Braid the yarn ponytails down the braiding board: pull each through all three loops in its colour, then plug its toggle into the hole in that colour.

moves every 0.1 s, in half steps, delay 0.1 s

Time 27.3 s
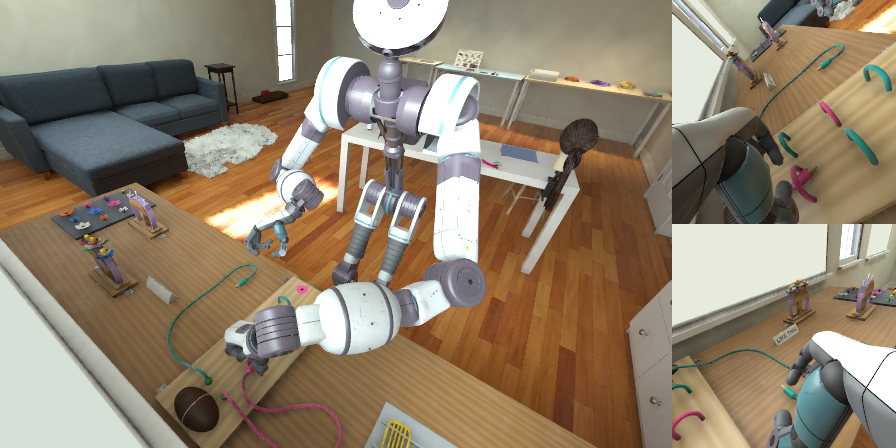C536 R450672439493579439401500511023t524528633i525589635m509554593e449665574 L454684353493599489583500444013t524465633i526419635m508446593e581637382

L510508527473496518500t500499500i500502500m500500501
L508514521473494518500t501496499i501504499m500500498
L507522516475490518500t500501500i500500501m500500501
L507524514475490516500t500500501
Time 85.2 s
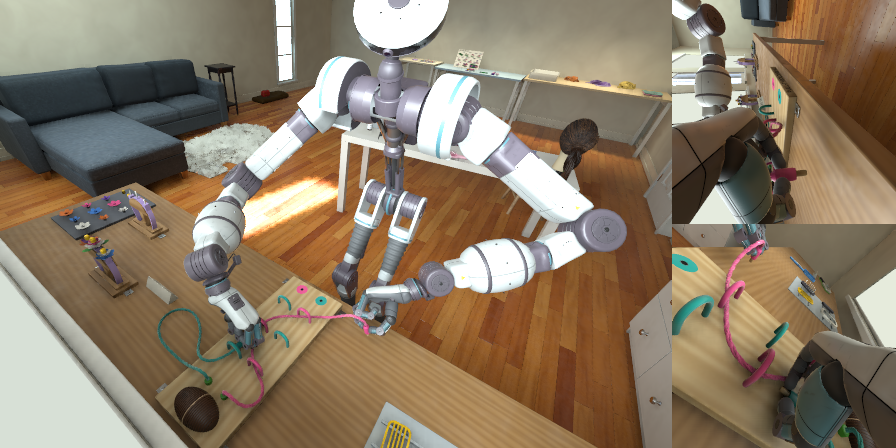C536 R444696377492599487582499443002t524545634i526581636m508554593e419642508 L530688381454556432583500444003t523460634i527428636m509445582e682618417

R504502524523500486500t500493500i500498500
R501502514514500493500t500488500i500502500
R500504506506500498500
Ri500503500
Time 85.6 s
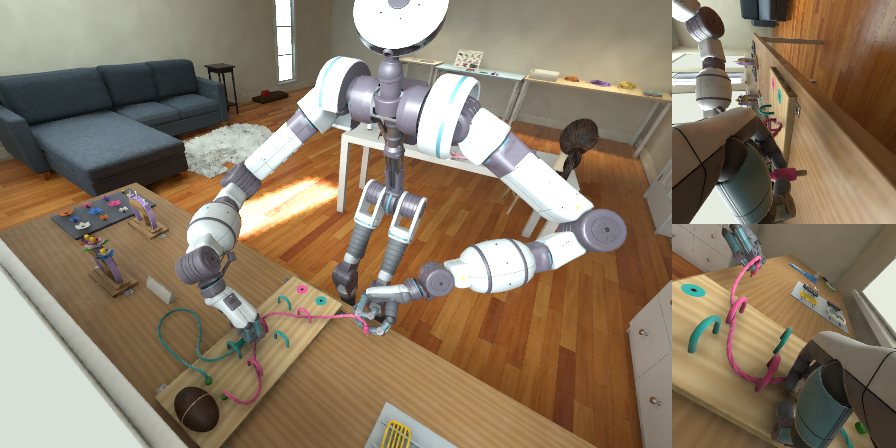C536 R445696381500600499582499442010t524538634i526581635m508554593e418641505 L530688380454556432583500444003t523460634i527428636m509445582e682618417

R500502500i500503500
R498492498
R498482496
R493478490
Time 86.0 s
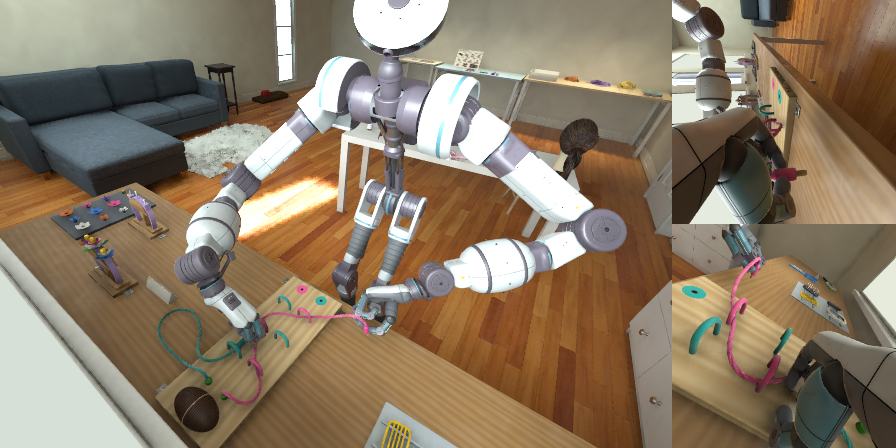C536 R445695381500600500582499442015t524534634i526584635m508554593e418641505 L530688380454556432583500444003t523460634i527428636m509445582e682618417

R489482485i500499500
R487490481
R487498481
R491502487
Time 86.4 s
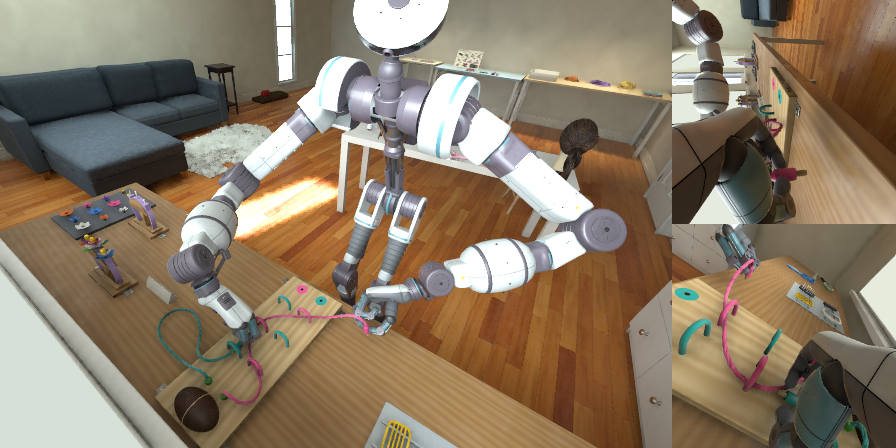C536 R443692378500600500582500442015t524533634i526583635m508554593e418639502 L530687380454556432583500444003t523460634i527428636m509445582e682618417

hold
R500500500
hold
R500498500
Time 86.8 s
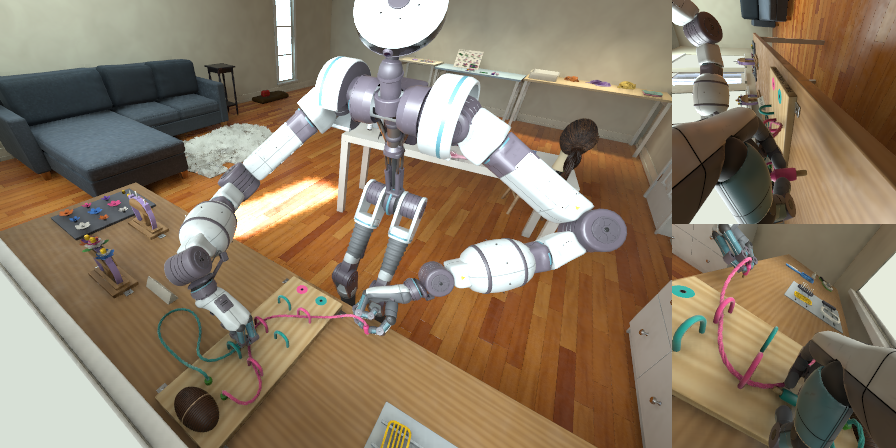C536 R442692377500600500582500443015t524533634i526583635m508554593e418639500 L530688380454556432583500444003t523460634i527428636m509445582e682618417

R500488500
R500474498
R499466492e487484493
R497468484498500502500
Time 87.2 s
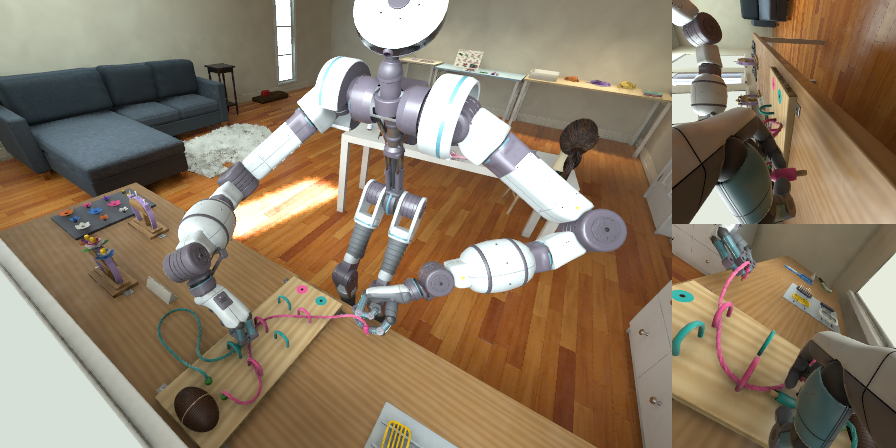C536 R442688376500600499582500442015t524533634i526583635m508554593e418638500 L530687380454556432583500444003t523460634i527428636m509445582e682618417

R491476467496500504500
R490484453494500504500
R491494455494500504500
R491496465494500504500
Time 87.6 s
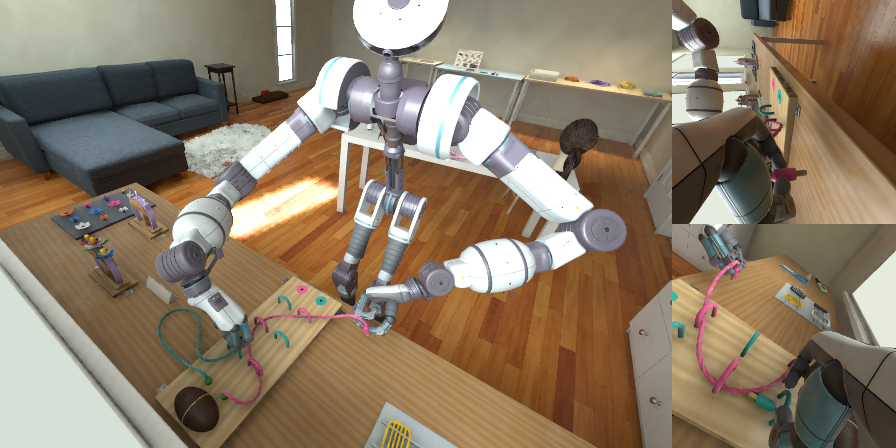C536 R440684369497600497582500443015t524533634i526583635m508554593e417635495 L530688380454556432583500444003t523460634i527428636m509445582e682618417

R497498482
hold
hold
hold
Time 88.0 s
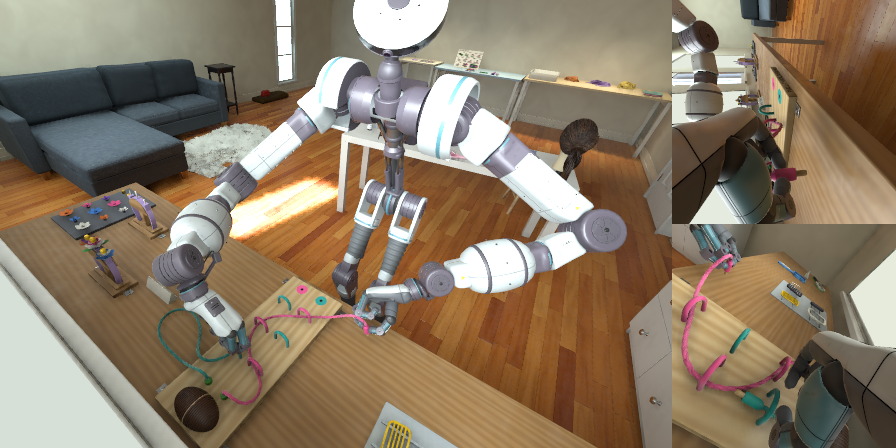C536 R439684365496600495582500443015t524533634i526583635m508554593e418634491 L530688381454556432583500444003t523460634i527428636m509445582e682618417

R505502514492500505500
R512508527485500511500
R519520539479500514500
R523530536477500514500
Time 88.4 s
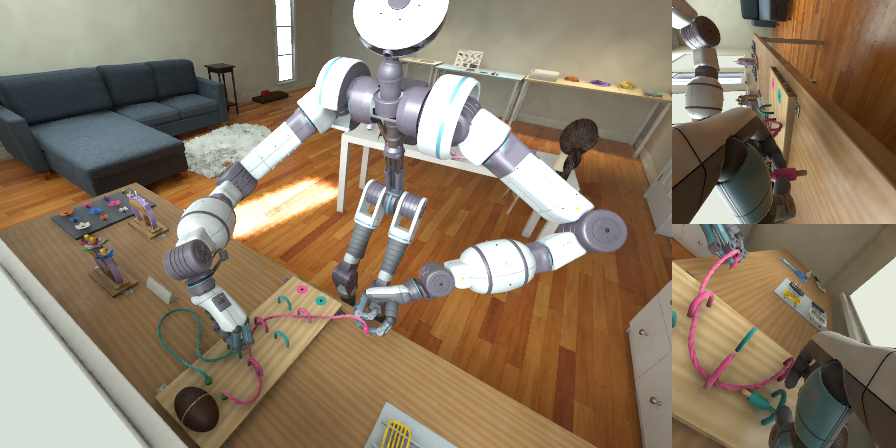C536 R441685368490599487582501442015t524534634i526583635m508554593e417636497 L530688380454557432583500444003t523460634i527428636m509445582e682618417

R518536527483500511500
R511534515489500509500
R504532506
R500532500498500502500t500501500i500498500
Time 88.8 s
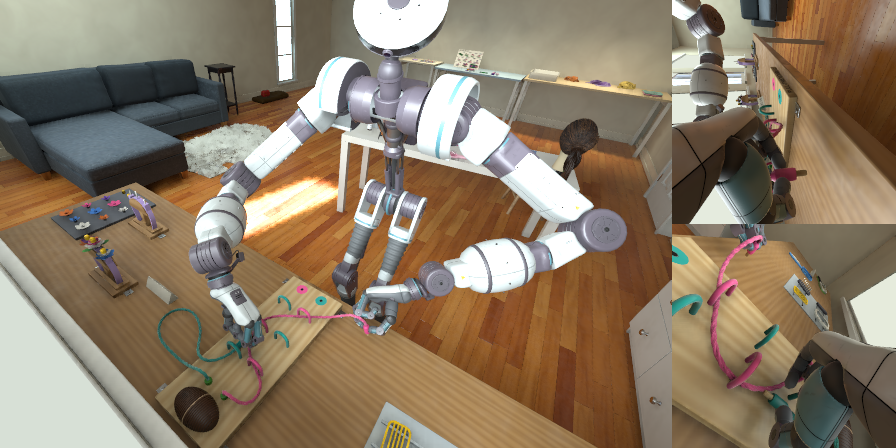C536 R444692373483596476582500442015t524533634i526583635m508554593e417641509 L530687380454556432583500444003t523460634i527428636m509445582e682618417

R498528496498500500500t500505500i500495500
R498526498
R496520500i500501501
hold
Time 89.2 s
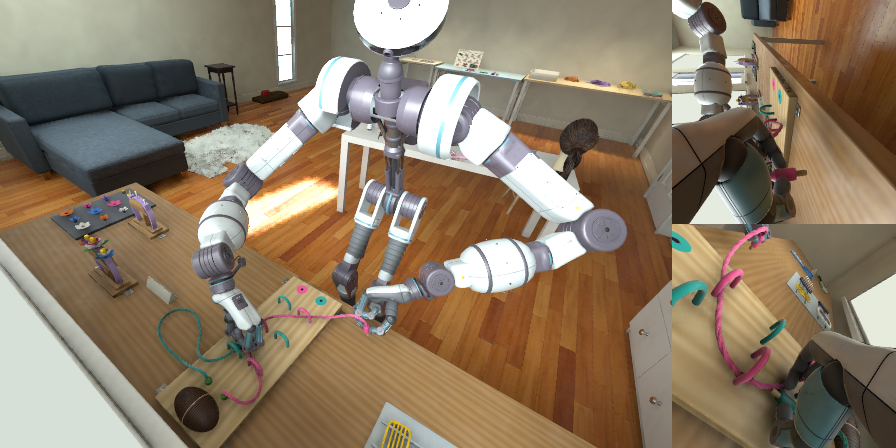C536 R444695372483595475582499442009t524538634i526580634m508554593e419643509 L530687381454556432583500444003t523460634i527428636m509445582e682618417

Rt500501500
Rt500501500
Rt500502499i500502502
Rt500503499
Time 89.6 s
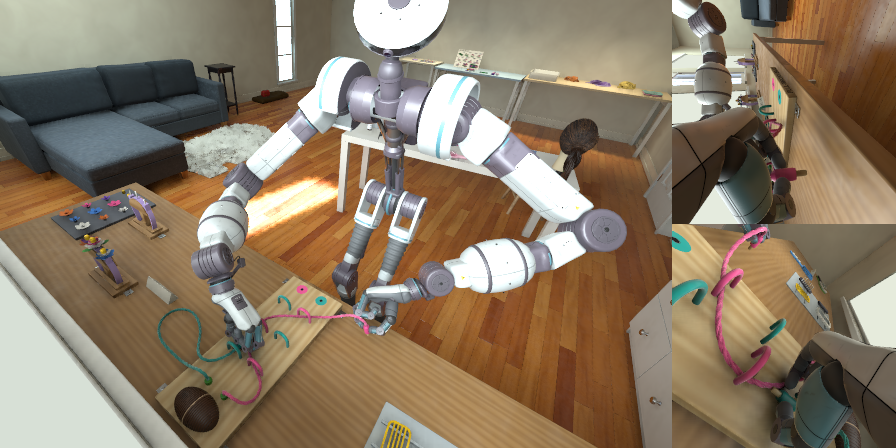C536 R444695372484595475582499442008t524539634i526581633m508554593e419644510 L530688381454556432583500444003t523460634i527428636m509445582e682618417

Rt500503500
R496516502504500502500i499503502
R499514510510500497500t500502500
R499512518517500491500t500502500
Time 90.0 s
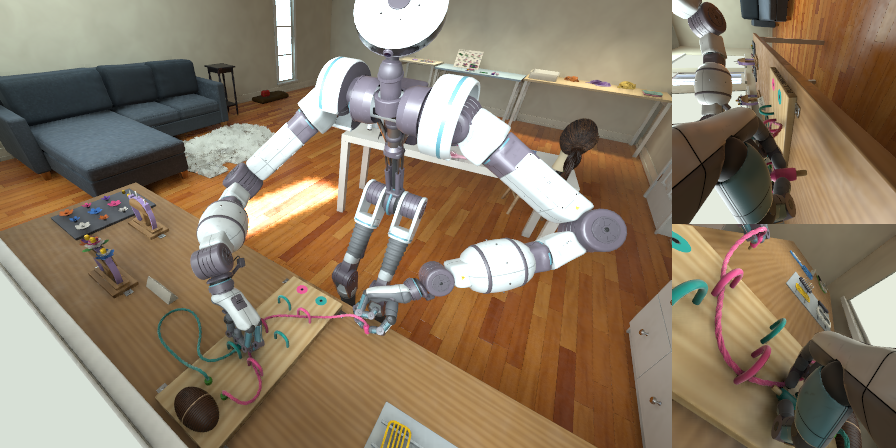C536 R443696373484596476582499442006t524542633i526582633m508554593e419643509 L530688381454556432583500444003t523460634i527428636m509445582e682618417

R502512526525498486500i500502502
R504510532527498484500t500502500i500502502
R504508530527500484500
R504506526523500488500t500490500i500498502
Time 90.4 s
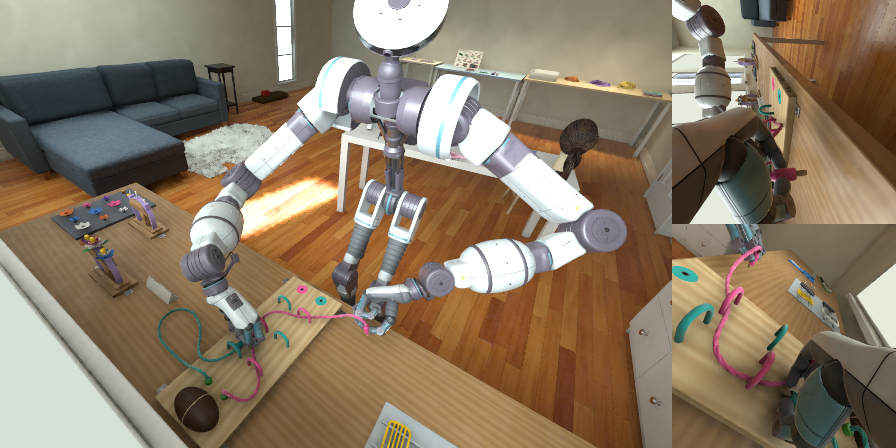C536 R444696378495599491582499442005t525544633i526585633m508554593e418642507 L530688380454557432583500444003t523460634i527428636m509445582e682618417

R503508516514500493500i500497502
R500510506i500497502
Ri500497502
R498508504502498502500
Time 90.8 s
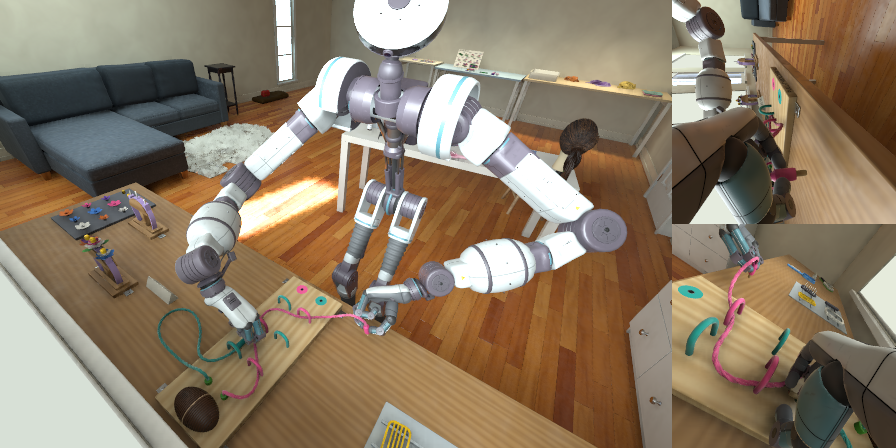C536 R445696381501600498581498442014t524535633i526583635m508554593e418641505 L530687381454556432583500444003t523460634i527428636m509445582e682618417

R496500502e494490496
R494490500
R489484493
R491484485i500501499
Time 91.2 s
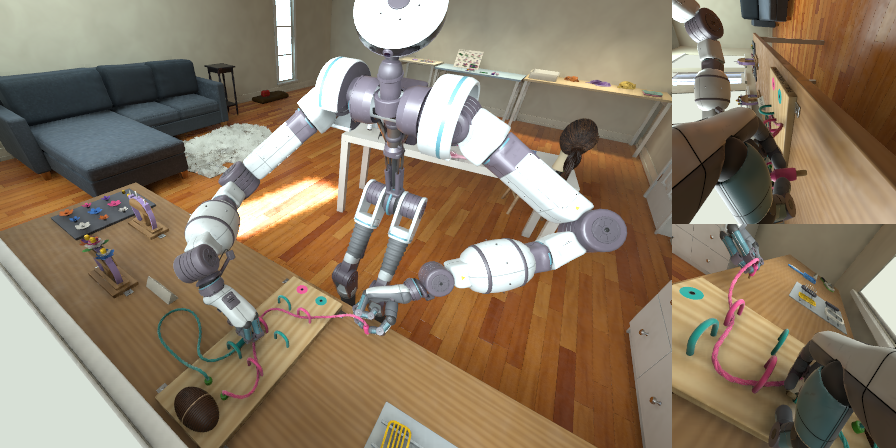C536 R444694381500600499581499442013t524534633i526581636m508554593e417640505 L530688380454556432583500444003t523460634i527428636m509445582e682618417

R488490479
R487498481
R489502489
hold
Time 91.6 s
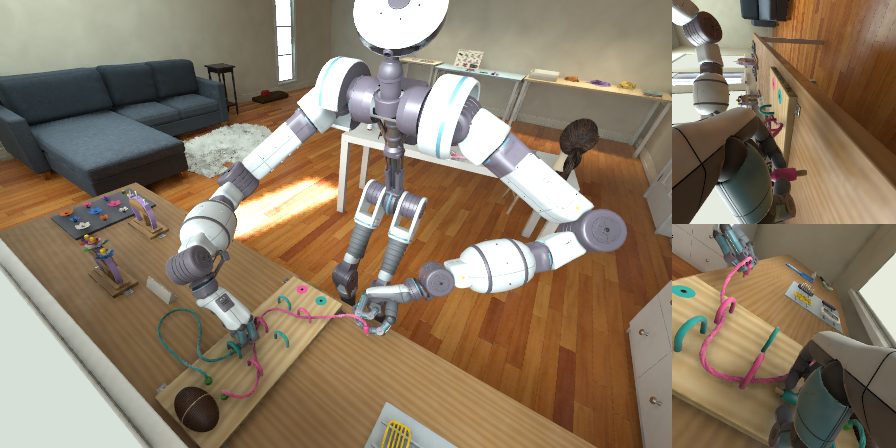C536 R442693377500600499582500442014t524534633i526582635m508554593e417638501 L530687380454556432583500444003t523460634i527428636m509445582e682618417

R500500500
hold
R502498500
R502488500
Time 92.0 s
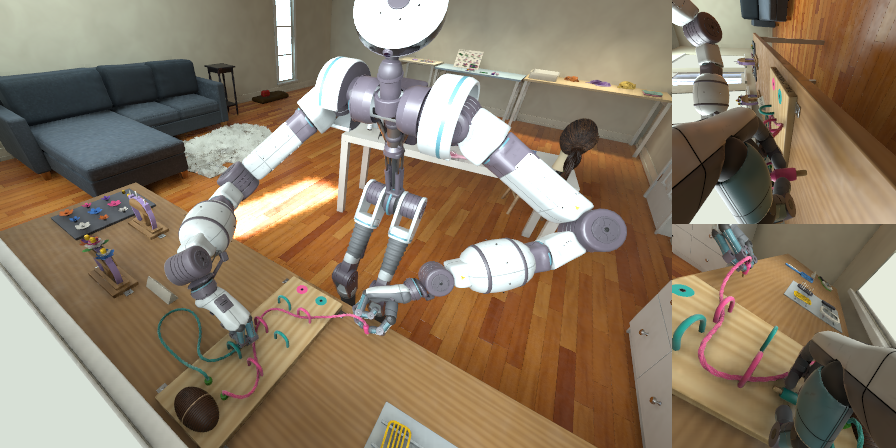C536 R442692377500600499582500442014t524534633i526582635m508554593e417638500 L530687381454556432583500444003t523460634i527428636m509445582e682618417

R500474498
R497466492
R497468484498500502500
R493476466496500504500
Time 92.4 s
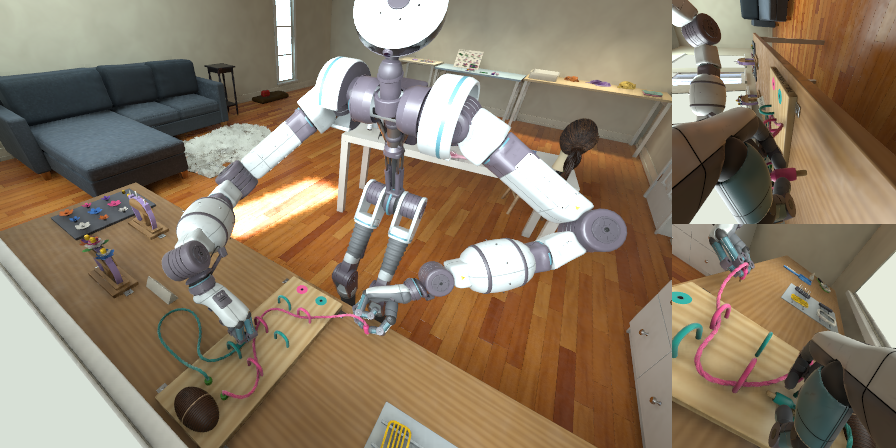C536 R441687376500600499582500442014t524534633i526582635m508554593e417636500 L530687380454556432583500444003t523460634i527428636m509445582e682618417

R490486453494500504500
R491492455494500504500
R493496464494500504500
R497498482
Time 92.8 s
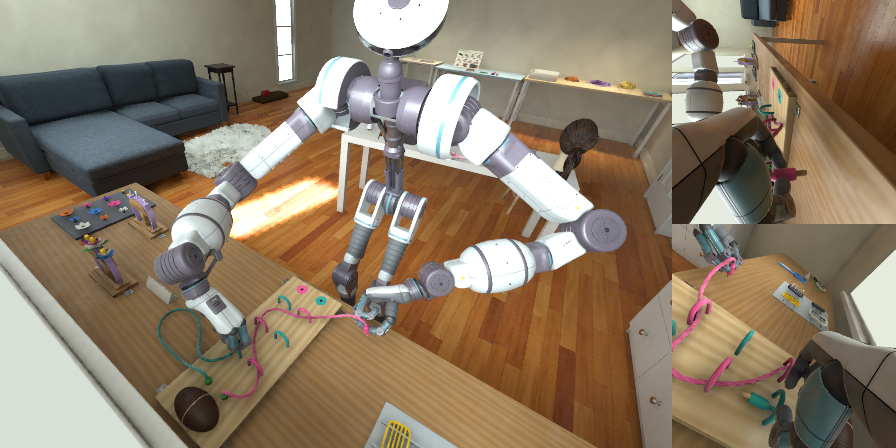C536 R440684366497600495582500442014t524534633i526582635m508554593e418634493 L530688380454557432583500444003t523460634i527428636m509445582e682618417

hold
hold
hold
L509500491
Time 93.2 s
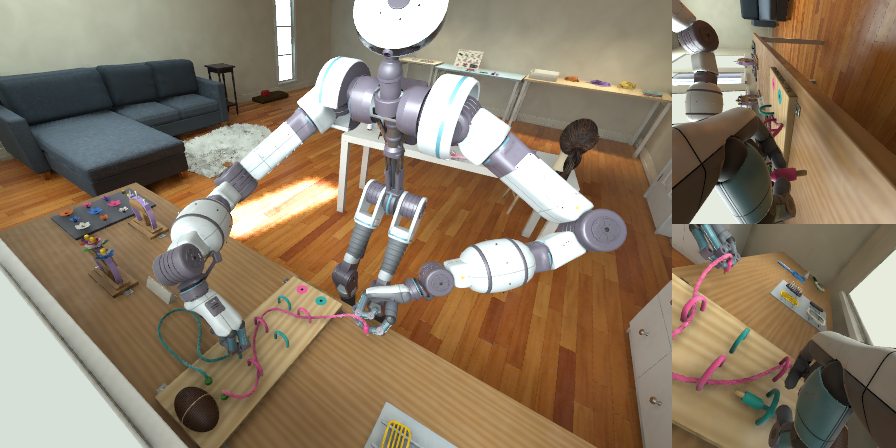C536 R439684365496600494582500442014t524534633i526582635m508554593e418634491 L530687381454556432583500444003t523460634i527428636m509445582e682618417

L521500484
L529500480
L532500478
L534500473
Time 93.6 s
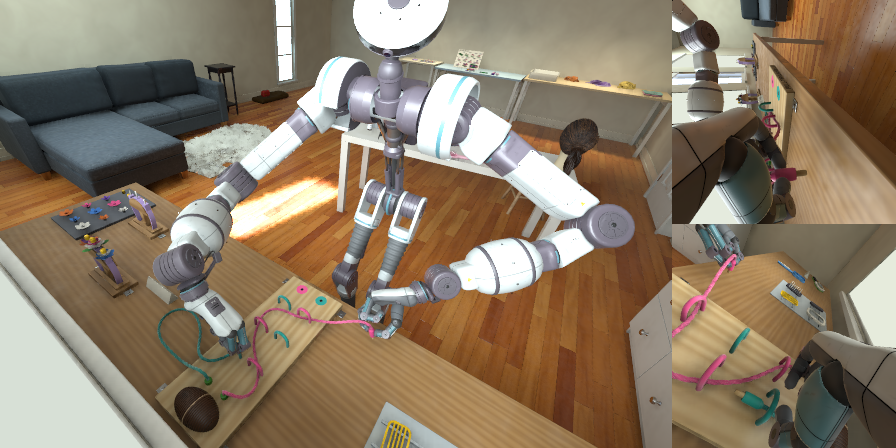C536 R439684365496600494582500442014t524534633i526582635m508554593e418634492 L534687377454557432583500444003t523460634i527428636m509445582e684614416

L534502473
L532502476
L532500476
L530500478
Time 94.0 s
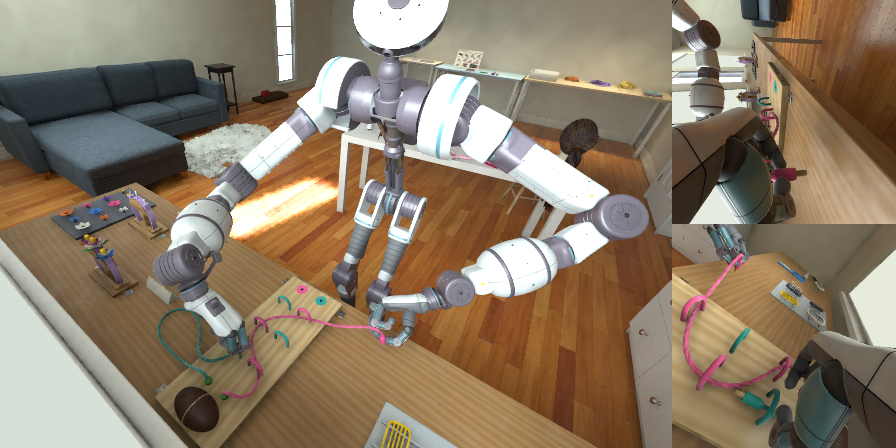C536 R439684365496600494582500442014t524534633i526582635m508554593e418634492 L542687372454557432583500444003t523460634i527428636m509445582e687606415

L525500482
L513500489
hold
hold
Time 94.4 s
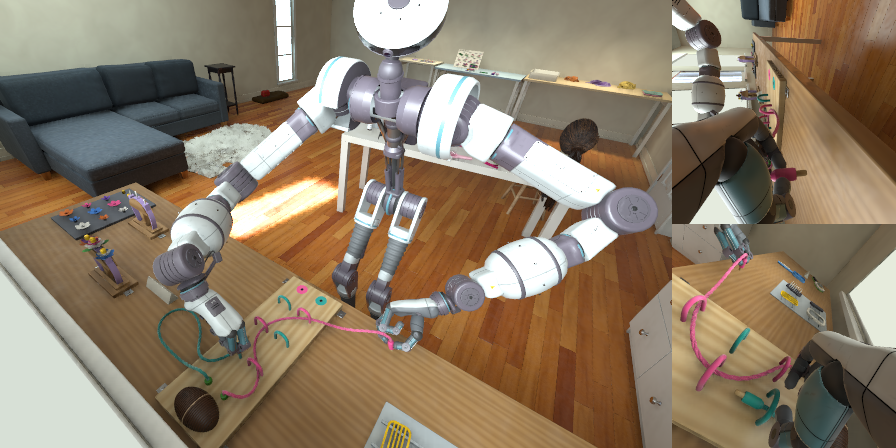C536 R439684365496600494582500442014t524534633i526582635m508554593e418634492 L546687368453556432583500444003t523460634i527428636m509445582e688601414

hold
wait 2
R503500508492500505500
R507502517485500511500
R510508527479500516500
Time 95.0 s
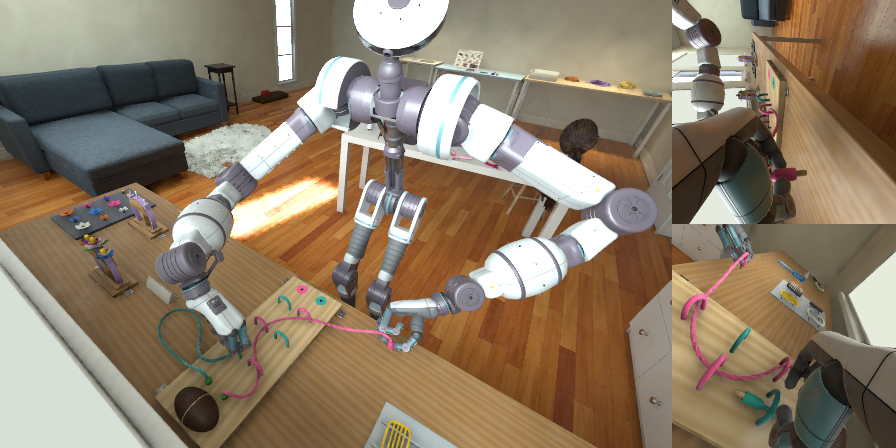C536 R440684366493599491582500442014t524534633i526582635m508554593e418634493 L546687368454556432583500444003t523460634i527428636m509445582e688601415

R512512529475498518500
R512522527473496518500
R514530523473496516500e497522564
R511532515479496512500
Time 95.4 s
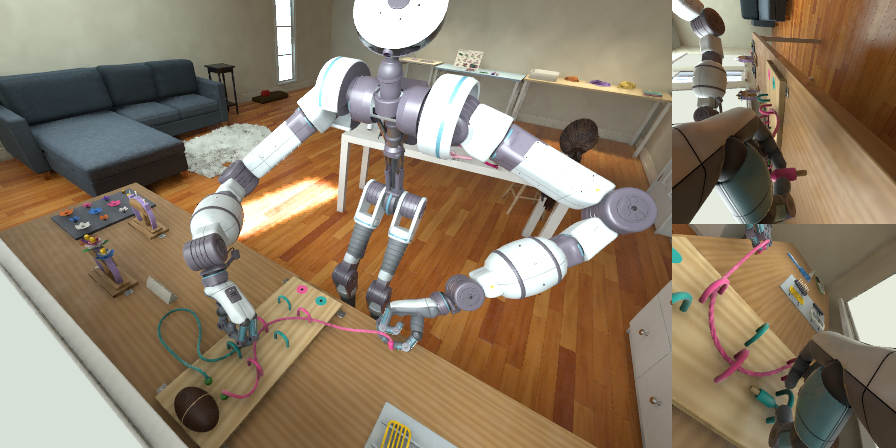C536 R442687371481594473583500444014t524534633i526582635m508554593e416639507 L546687369454556432583500444003t523460634i527428636m509445582e688601415

R507532508487498509500
R502530502
R498530498498500502500t499502500i500498500
R498526498t500505500i501495500
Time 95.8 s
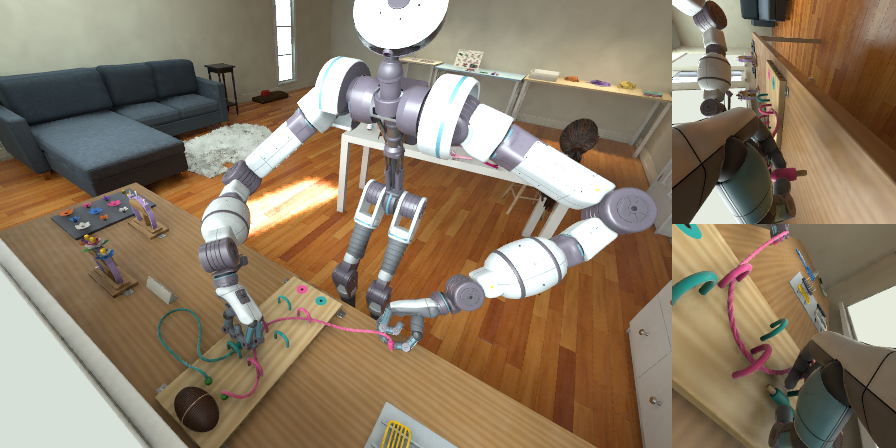C536 R442693372476590465583500445014t524534633i526582635m508554593e417643514 L546687369454556432583500444003t523460634i527428636m509445582e688601415

R500524498i501495500
R498512498i501495500
Ri500495500
hold
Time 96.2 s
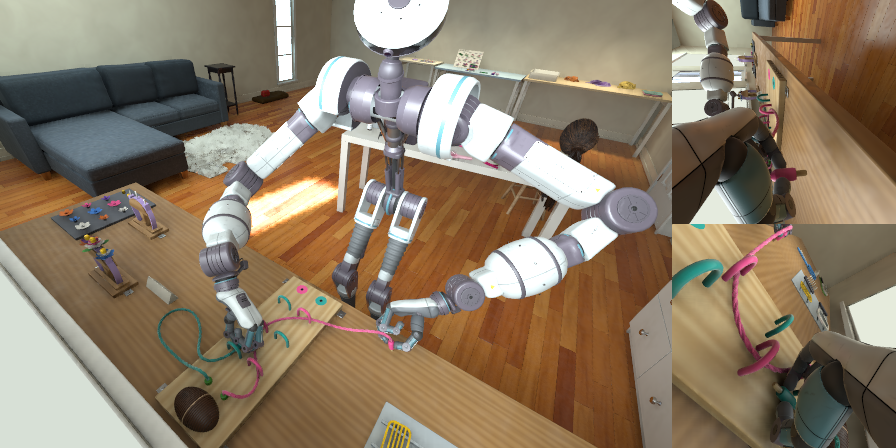C536 R443696371476590464583500445007t525539633i526578635m508554593e418644514 L546687369454556432583500444003t523460634i527428636m509445582e688601415

Rt499501500i500496501
Rt499503500i500496501
Rt500504500
Rt500500499i500500501
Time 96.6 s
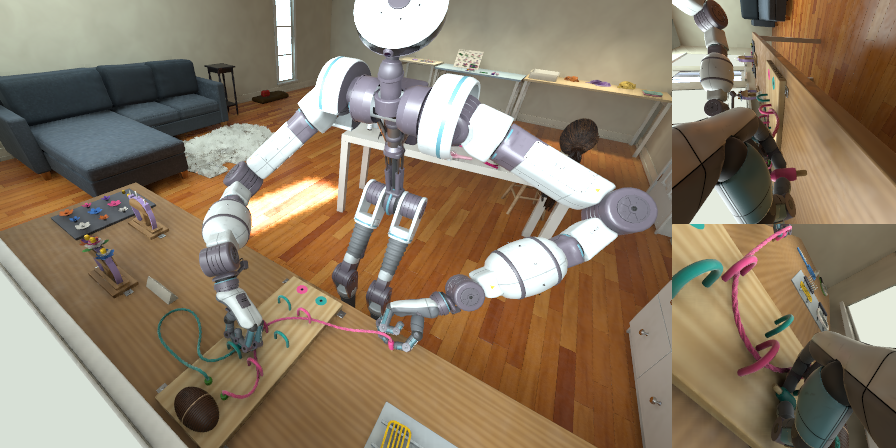C536 R443696371476590464583500444004t524540634i527574635m508554593e418644514 L546687369454556432583500444003t523460634i527428636m509445582e688601415

Rt501502498i501498499m500500498
Rt501504497i501495498m500499496
Rt501506498i501494498
R498508502502500500500m500500496
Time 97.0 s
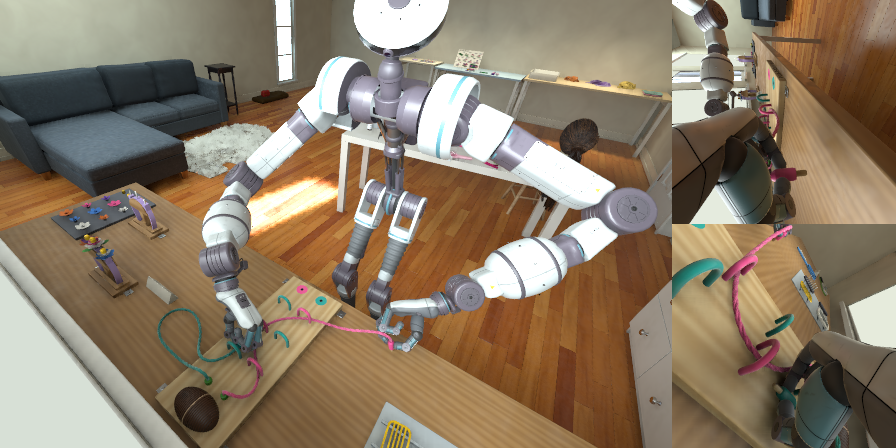C536 R442696371476590464583500444002t524541632i527574634m508554590e418644514 L546687369454556432583500444003t523460634i527428636m509445582e688601415

R501502508510500495500m500500496 L500500500
R505496514517502489500m500500496
R505494516525504484500t500506498i501494498m500500496
R503492518529504480500t500504499i500496499m500500496
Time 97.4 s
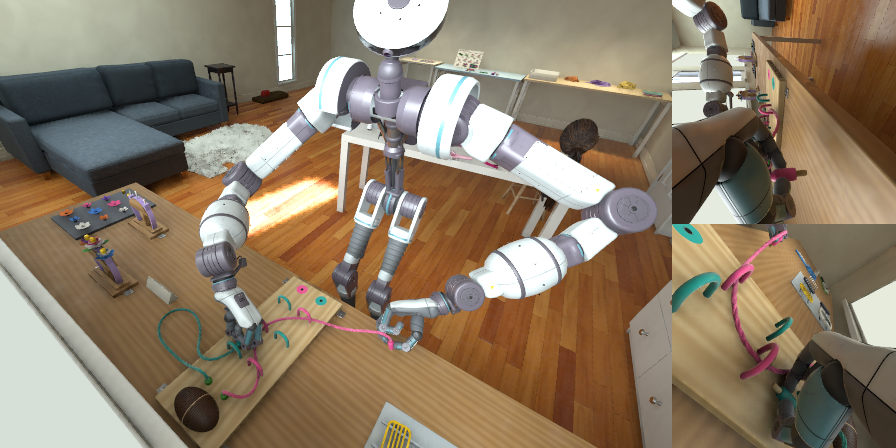C536 R443696374481594472582500443002t524542633i527573635m508554585e418643513 L546687369454556432583500444003t523460634i527428636m509445582e688601415

R497492518530502478500m500500496
R493498517531500480500m500500496
R497504516525500482500t501505498i501495498m500501497
R501508514519500487500t501504498i501496498m500501499
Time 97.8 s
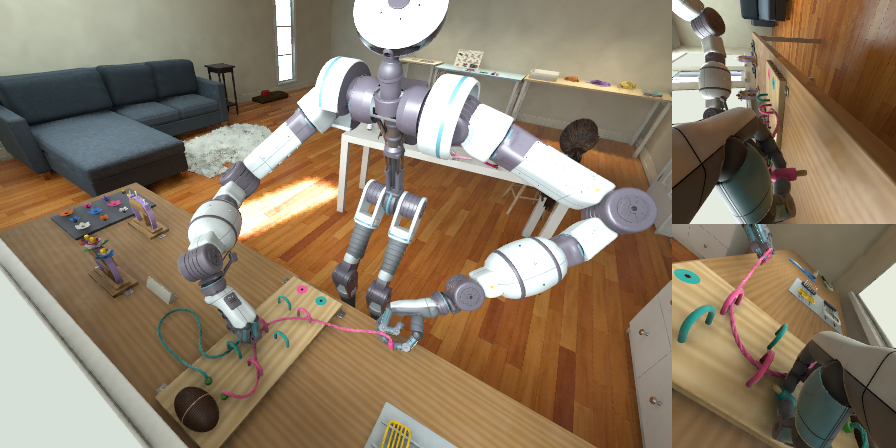C536 R443695378495600493582500443002t524541633i527573635m508554580e417640506 L546687369454556432583500444003t523460634i527428636m509445582e688601415

R501510510512500493500t500501499i500499499m500500501
Rt500499500i500501500m500499502
R500506502
R500502500t500498501i500502501
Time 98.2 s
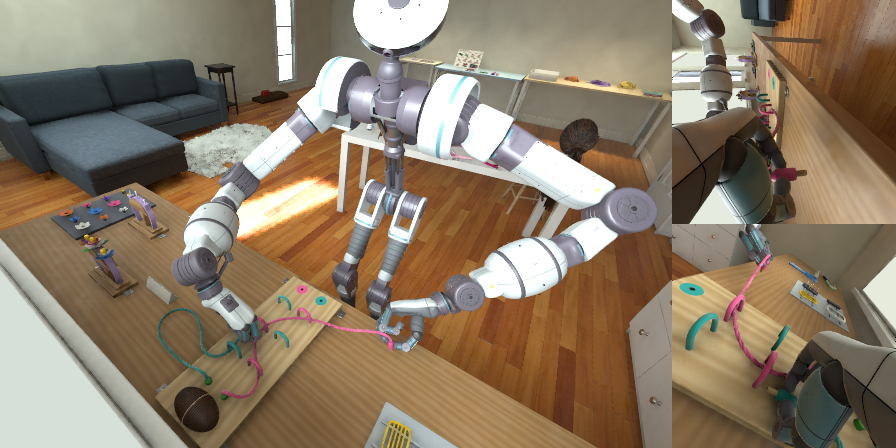C536 R444696380500600500582500442002t524541632i527574635m508554581e418640504 L546687369454556432583500444003t523460634i527428636m509445582e688601415

R500492498i500502500
R498482496t500496500i499504500
R495480492t500493500i499507500m500500503
R491482489t500494500m500500507
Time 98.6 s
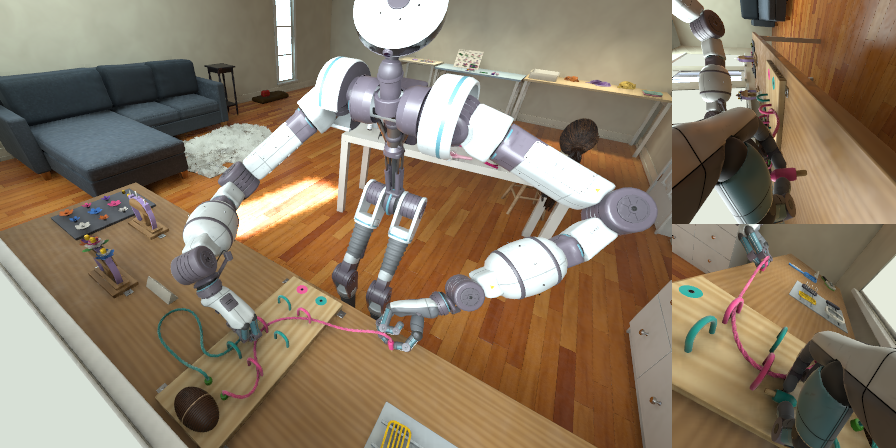C536 R443694380500600500582500442007t524538633i526577635m508554582e417639503 L546687369454556432583500444003t523460634i527428636m509445582e688601415

R489492485m500500508
R489498485m500501507
R493504490i500501500m500501505
hold
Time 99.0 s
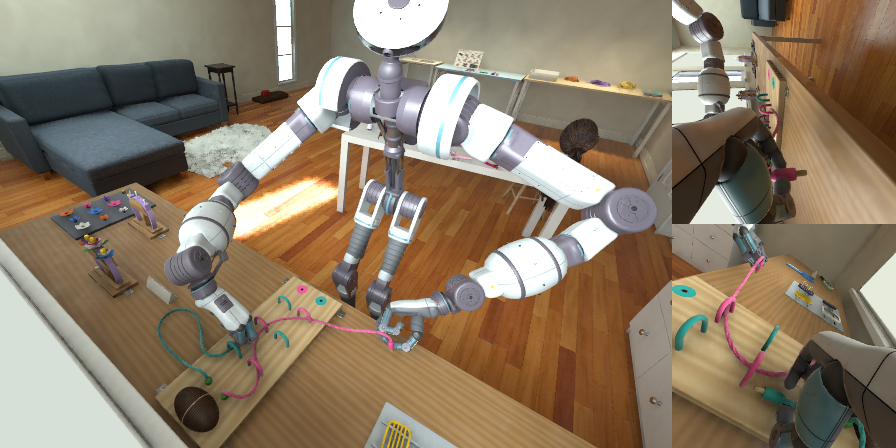C536 R441693377500600500582500442014t524534633i526582635m508554590e417638501 L546687369454556432583500444003t523460634i527428636m509445582e688601415

hold
hold
R502504502500492500500
R504508502500486500500
R502514500500486500500
